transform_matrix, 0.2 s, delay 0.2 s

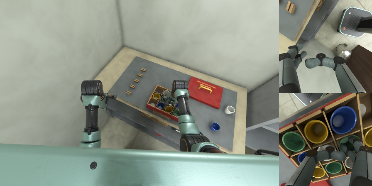R 493 -205 918, -2 1 -100, 71 71 0, 13, tips 0 27 101, 12 67 147, -12 48 147. L 403 215 1038, 7 0 -100, -98 -18 -7, 19, tips 0 -26 101, 12 -66 146, -12 -59 147. Base. Camera 122 3 1677, 52 2 -85, 4 -100 0
right matrix: -0.706 0.708 -0.016 0.493 0.708 0.706 0.014 -0.205 0.021 -0.001 -1.000 0.918; gripper: 0.013; thumb: 0.000 0.027 0.101; index: 0.012 0.067 0.147; middle: -0.012 0.048 0.147
left matrix: 0.179 -0.981 0.071 0.403 -0.984 -0.179 -0.002 0.215 0.014 -0.069 -0.997 1.038; gripper: 0.019; thumb: 0.000 -0.026 0.101; index: 0.012 -0.066 0.146; middle: -0.012 -0.059 0.147
base: 0.000 0.000 0.000

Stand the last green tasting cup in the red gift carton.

right matrix: -0.706 0.708 -0.015 0.493 0.708 0.706 0.015 -0.205 0.021 0.000 -1.000 0.919; gripper: 0.020; thumb: 0.000 0.025 0.099; index: 0.012 0.063 0.147; middle: -0.012 0.062 0.145
left matrix: 0.179 -0.981 0.072 0.402 -0.984 -0.179 -0.002 0.215 0.015 -0.070 -0.997 1.038; gripper: 0.020; thumb: 0.000 -0.025 0.098; index: 0.012 -0.065 0.146
